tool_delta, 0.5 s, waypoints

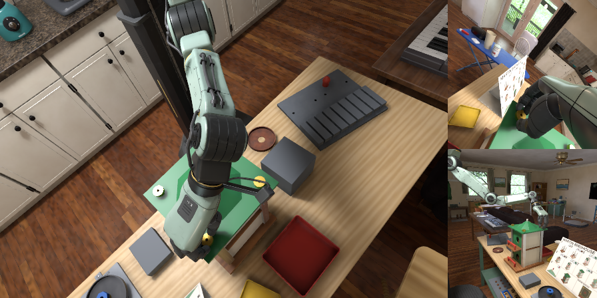R -140 575 125, 0 100 0, -70 0 -72, 16, tips 13 39 148, 31 72 149, 7 75 150, -13 50 69. Base. Camera 915, -15 85 51, 98 18 0

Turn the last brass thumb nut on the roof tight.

R498501499500500501485t505510498i499496499m500495499r500501499 B500500500
